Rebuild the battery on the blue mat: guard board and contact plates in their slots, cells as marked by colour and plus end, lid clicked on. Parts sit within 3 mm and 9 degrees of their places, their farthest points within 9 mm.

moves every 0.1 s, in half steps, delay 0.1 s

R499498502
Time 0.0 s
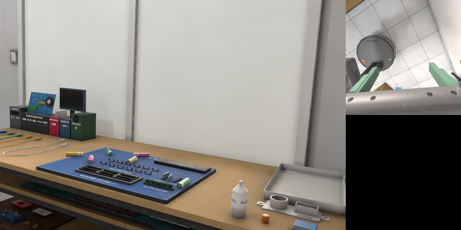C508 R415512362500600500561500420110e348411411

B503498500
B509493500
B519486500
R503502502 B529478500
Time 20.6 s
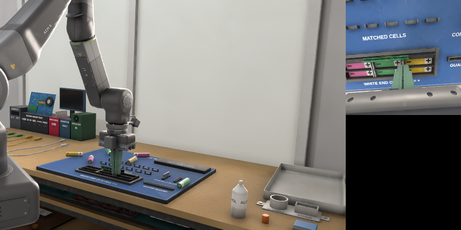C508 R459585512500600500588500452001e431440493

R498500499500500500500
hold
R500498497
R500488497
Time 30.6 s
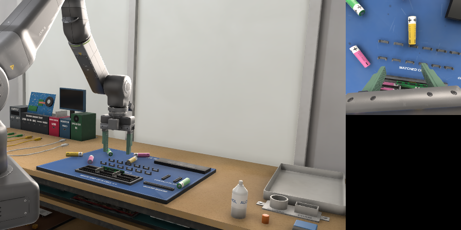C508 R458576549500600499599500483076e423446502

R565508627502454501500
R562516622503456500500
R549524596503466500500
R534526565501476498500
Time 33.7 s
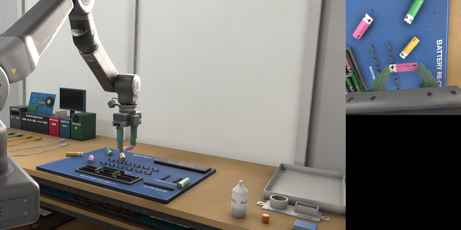C508 R459575558500600500546500589062e424450506

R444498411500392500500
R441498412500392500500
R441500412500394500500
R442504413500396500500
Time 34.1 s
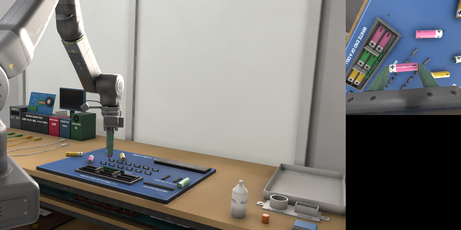C508 R445576537500600500460500591062e416438497

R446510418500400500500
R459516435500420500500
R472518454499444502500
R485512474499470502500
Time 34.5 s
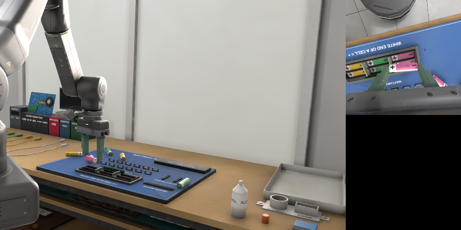C508 R436579524500600500415500553062e412435495

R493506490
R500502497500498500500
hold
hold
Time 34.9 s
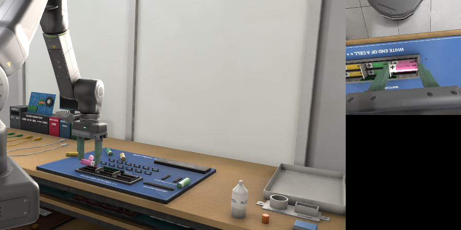C508 R435580522500600500413500549062e412436495

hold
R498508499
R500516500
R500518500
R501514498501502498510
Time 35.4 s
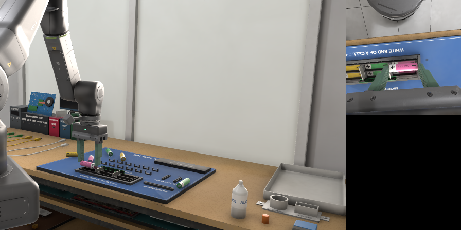C508 R435582523500600500413500549062e412438498

R500508497501502498508
R500500497500500500500
hold
hold
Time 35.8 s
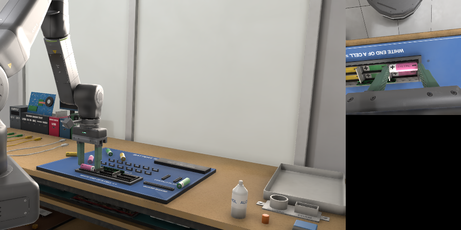C508 R435584523500600500413500549070e412439498

hold
hold
R500490497
R498482496500500500465
R499486494
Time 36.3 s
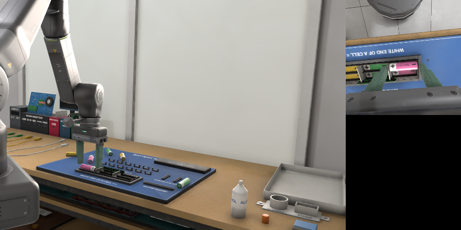C508 R435582523500600500413500550070e412437497

R500494497
R501498498
hold
hold
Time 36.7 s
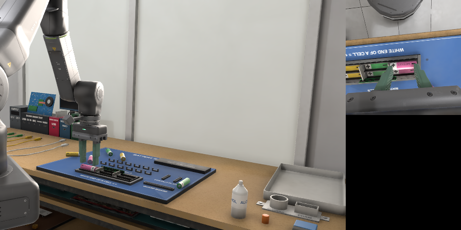C508 R435581523500600499413500549035e412437497

R500500497
R500506497
R500514497
R500520497
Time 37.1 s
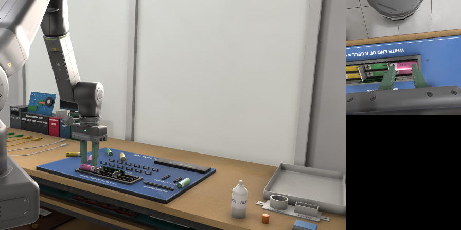C508 R435583522500600500413500549035e412438498

R500520497
R500522497
R500524497
R500526497
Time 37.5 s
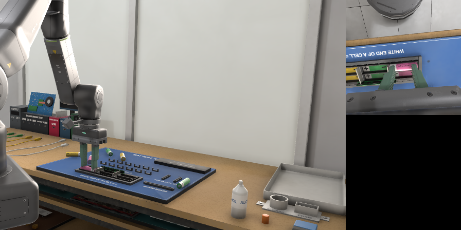C508 R435584522500600500413500549035e413439499

hold
hold
R500514497
R500498500
R499476502500504500500
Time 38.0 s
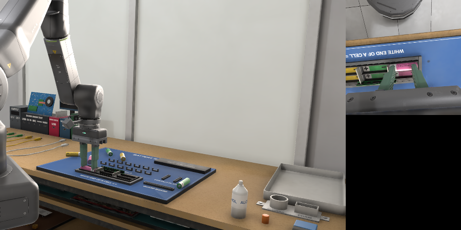C508 R435584523500600500413500549035e412439499

R497454510500512500540
R492456538500534500540
R484474575500560500540
R476498607500586500532
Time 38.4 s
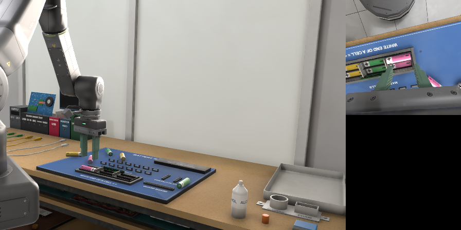C508 R433577531500600500428500569066e409436496

R474514620500598500500
R478524601500584500500
R485528571500560500500
R492520534503532500500
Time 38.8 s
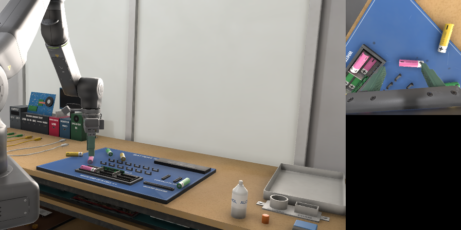C508 R429581553500600499479501598077e406446506

R497512510503512500500
hold
R500500497500500500500
hold
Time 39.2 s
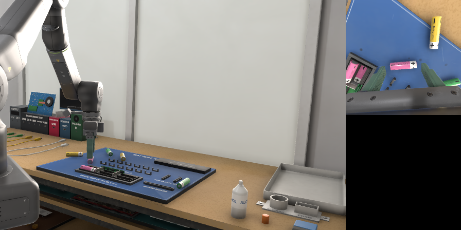C508 R428583555500600500484500599077e406447508

hold
R500506497
R500512497
R501512498
R501508498500500500480
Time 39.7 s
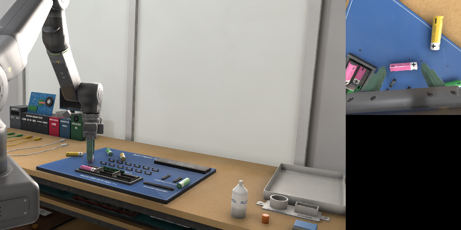C508 R428585555500600500484500599077e406449509

R500504497
hold
hold
hold
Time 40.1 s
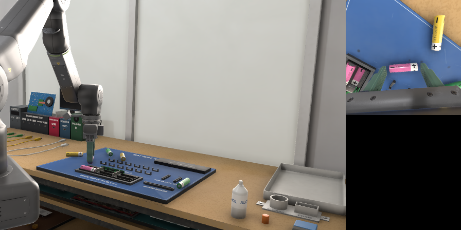C508 R428586554500600499484501599062e406449509

hold
hold
R501486498500500500492
R500474497
R500458497502502501500
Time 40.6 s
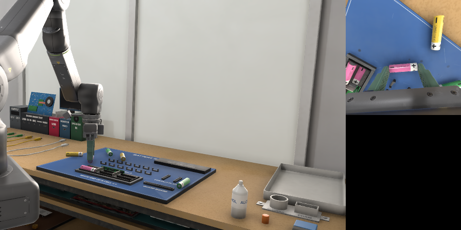C508 R428583555500600499484501599062e406448508

R500452493500510500500
R505460484500530500504
R508476476500554500500
R512488467500576500500
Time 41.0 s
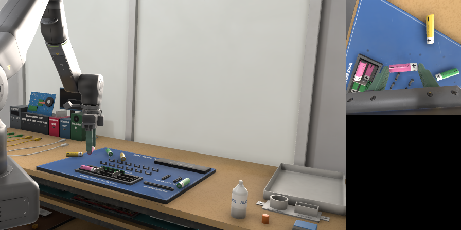C508 R429576552500600500506500600062e406442503

R512496459500590500500
R512498457500596500500
R513498455500598500500
R515498456500600500500
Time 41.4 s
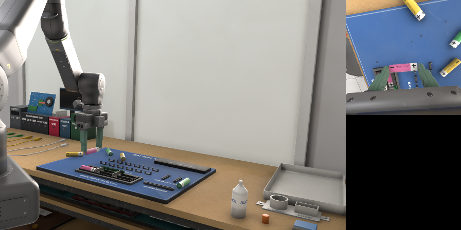C508 R432575543500600500568500573062e408439499

R513498455498600499500
R513500455498600499500
R515500456500598500500
R514504458500598500500
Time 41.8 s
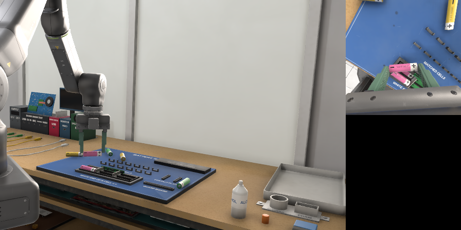C508 R435576534500600500600500508062e410436496

R512510459500592500500
R509516467500574500500
R508518476500552500500
R503512485500528500500
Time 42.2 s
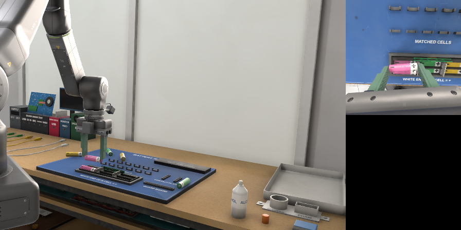C508 R437578528500600500591500458062e412436496

R500506493
hold
hold
hold
R501508498
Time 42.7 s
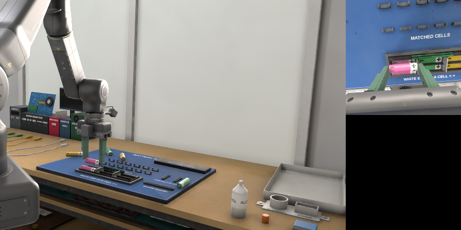C508 R437580527500600500587500451062e413437497

R501516498
R501518498
R500514497500502500510
R500506497501502498508
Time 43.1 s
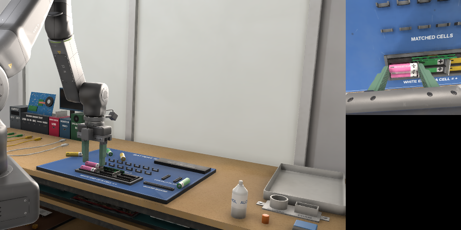C508 R437584527500600499587500451062e414440499

hold
R500498497
hold
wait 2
R500490497
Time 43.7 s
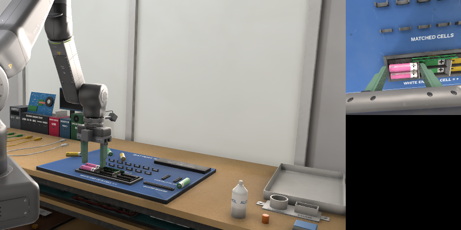C508 R437584527500600500587500450070e414440499

R500482497500500500465
R500484497
hold
hold
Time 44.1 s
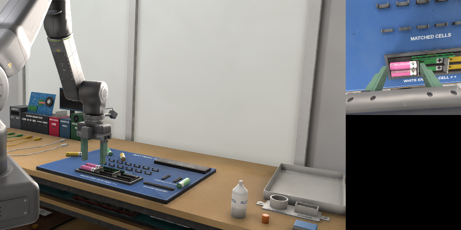C508 R437581527500600500587500450057e413438498

hold
hold
R500500497
R500506497
R500514497
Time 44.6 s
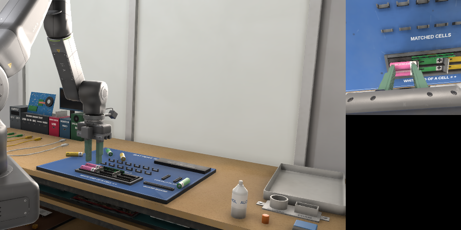C508 R437582527500600500587500450035e413439498

R500520500
R500520500
R500522497
R500524497
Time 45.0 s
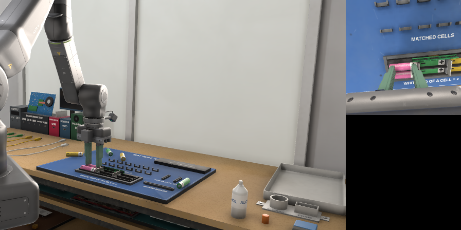C508 R437584527500600500587500451035e414440500

R500526497
R500526497499500502500
hold
hold
R500514497
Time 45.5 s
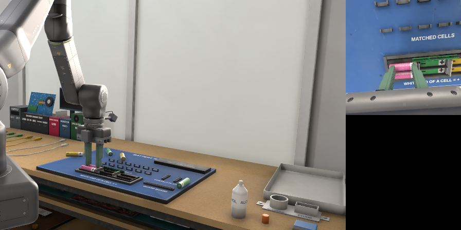C508 R437584527500600500587500451035e414441500

R500498497
R500476500
R500454510500504500540
R502454538501514498540
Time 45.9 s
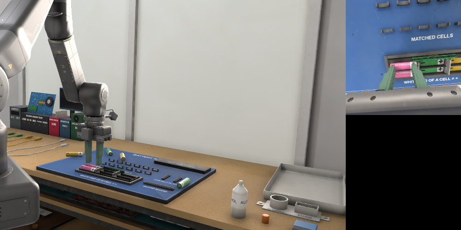C508 R437580528500600500586500450035e413437497

R502472568500524500540
R504488600500534500540
R505496618500542500536
R505500625502546501500
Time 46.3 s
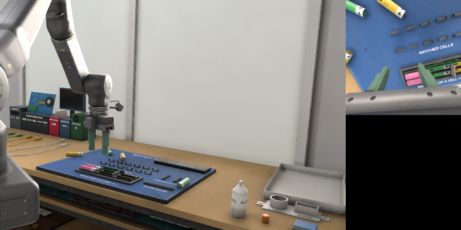C508 R438576545500600500575500434073e412439499

R505502625502546501500
R503508624500544500500
R504516620501542498500
R503524594503534500500
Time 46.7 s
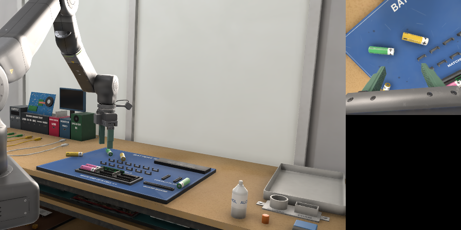C508 R439578572500600499549499413076e412452510

R504526562503522500500
R502520531503512500500
R500512510
hold
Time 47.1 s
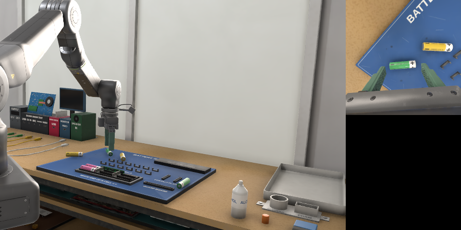C508 R440583584500600500535500406076e412464518

hold
hold
R500504497
R500510497
R500514497
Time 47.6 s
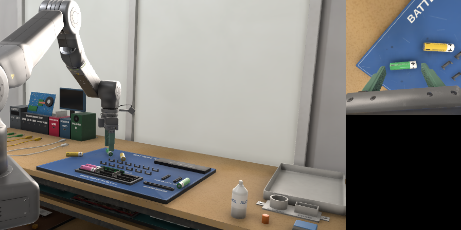C508 R440584584500600500535500406076e412466518

R500510497500500500480
hold
hold
R500498500
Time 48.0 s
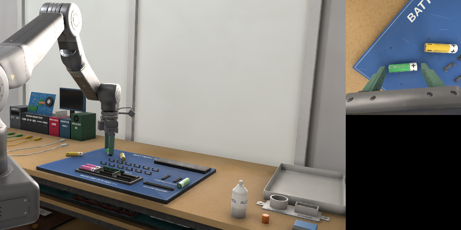C508 R440586584500600500535500406076e412467519

hold
hold
R500496497
R500488497500500500493
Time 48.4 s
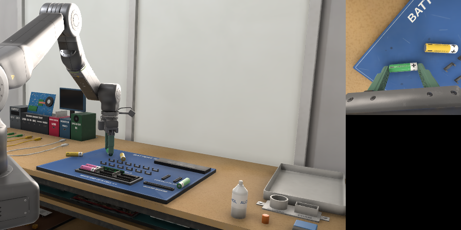C508 R440586584500600500535500406062e412467519

R500474497
R500458493
R502450484500496500500
R505460459500488500500
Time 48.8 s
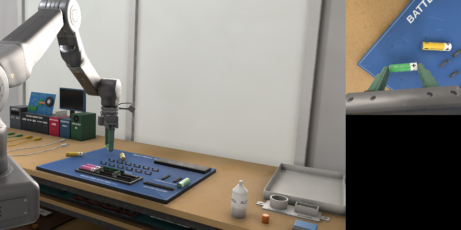C508 R440578583500600500536500407062e412461516

R511476428500480500500
R516488397500472500500
R518494377500466500500
R519498370500464500500
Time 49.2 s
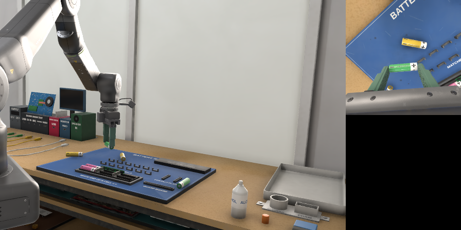C508 R443575563500600501554500416062e414448507

R519498370499464502500
R519498370497464500500
R520500371498464499500
R519504373498464499500
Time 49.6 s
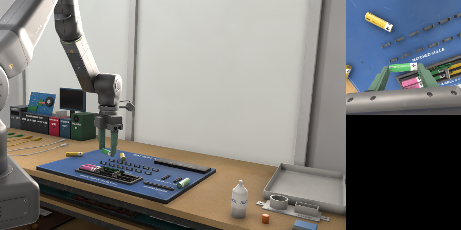C508 R446575539500600500572500431062e417440499

R517510379500466500500
R514516403500472500500
R510518433500482500500
R505512466498490499500
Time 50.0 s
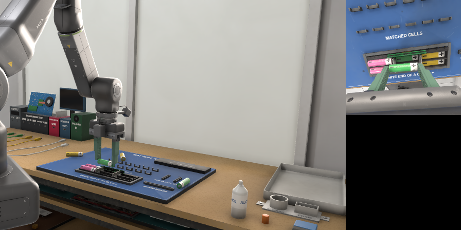C508 R450579515500600500586501450062e423435491

R501506486
R498502496
hold
hold
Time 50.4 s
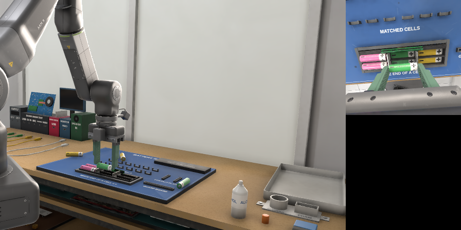C508 R450580514500600500587500451062e423435491

hold
R500508497
R500518497
R500518497
R498512499500500500510
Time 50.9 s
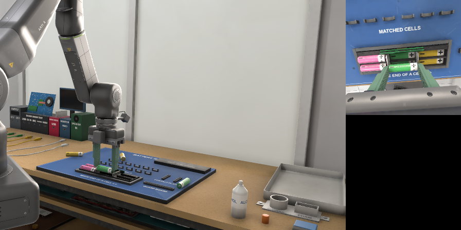C508 R450583514500600500587500451062e424438494

R500506497500500500508
hold
hold
hold
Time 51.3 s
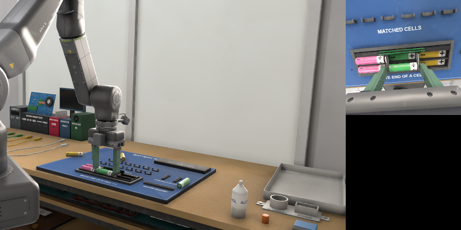C508 R450584514500600499587500451070e424438494

R498490499
R500482500502500501465
hold
R500494497
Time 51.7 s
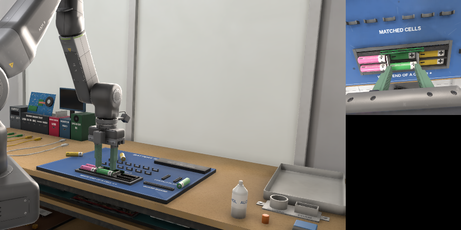C508 R450582514499600500587501451035e424437493

hold
hold
R500506497
R500516497
R500520497
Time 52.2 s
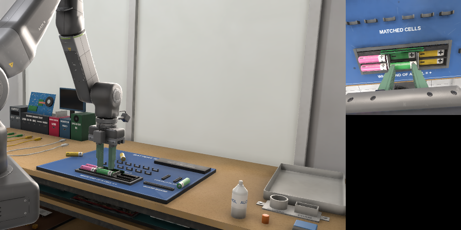C508 R450583514499600500587501451035e424438494

R501520498
R500522497
R500526497
hold
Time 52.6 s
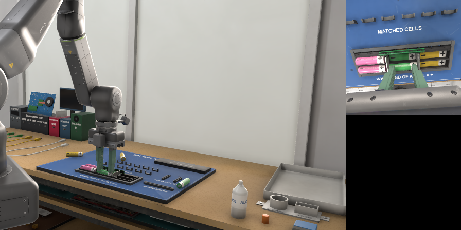C508 R450584514500600500587500451035e425439495

hold
R500514497
R501500498
R504476498500504500500
